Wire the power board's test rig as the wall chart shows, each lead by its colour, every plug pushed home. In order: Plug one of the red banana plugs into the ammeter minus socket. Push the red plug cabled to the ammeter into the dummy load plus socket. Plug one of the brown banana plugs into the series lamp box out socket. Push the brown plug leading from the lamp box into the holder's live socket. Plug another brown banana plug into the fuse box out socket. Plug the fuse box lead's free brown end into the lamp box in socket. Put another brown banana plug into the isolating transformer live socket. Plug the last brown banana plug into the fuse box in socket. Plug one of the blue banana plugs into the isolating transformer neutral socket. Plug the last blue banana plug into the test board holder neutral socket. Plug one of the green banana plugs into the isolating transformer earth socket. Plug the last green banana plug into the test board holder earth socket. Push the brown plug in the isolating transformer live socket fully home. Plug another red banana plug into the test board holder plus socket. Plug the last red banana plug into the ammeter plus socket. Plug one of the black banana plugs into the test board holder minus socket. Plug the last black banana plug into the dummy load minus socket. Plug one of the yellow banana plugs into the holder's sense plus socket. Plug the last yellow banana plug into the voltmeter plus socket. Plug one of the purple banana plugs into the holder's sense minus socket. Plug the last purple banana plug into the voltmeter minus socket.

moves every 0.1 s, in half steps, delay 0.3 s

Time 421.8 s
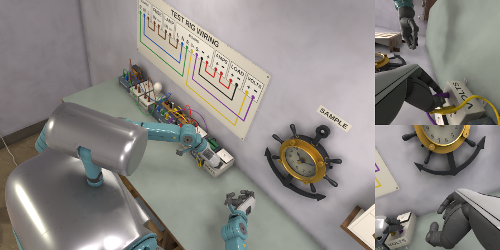C547 R581750400476550583596500528013t517527606i517567608m506544574e563720281 L568765443548581533434508575000t512462623i516443626m506455563e460724447

L492522506
L493522504
hold
hold
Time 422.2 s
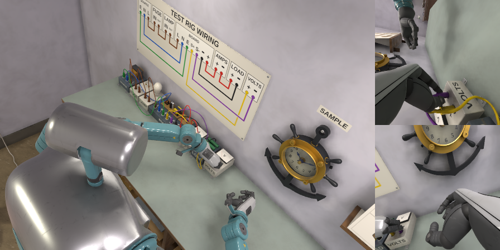C547 R581750400476550583596500528013t517527606i517567608m506544574e563720281 L568765443548581533435508575000t512462623i516442626m506455563e460724447

L495514503
L498506501
L500500502
L502494500
L500494500
L500494500
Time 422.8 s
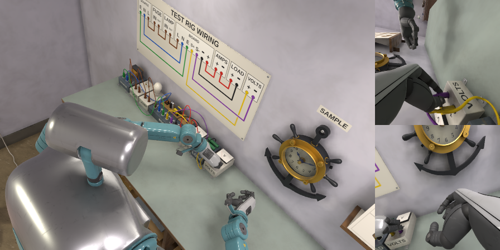C547 R581750400476550583596500528013t517527606i517567608m506544574e563720281 L568765443548581533434508575000t512462623i516443626m506455563e460724447

hold
hold
R500500500t499495500i499505499 L500496500t503481493i504523490m500500501
Rt499492500i499507499 L500498500t502495498i501508496m500500503
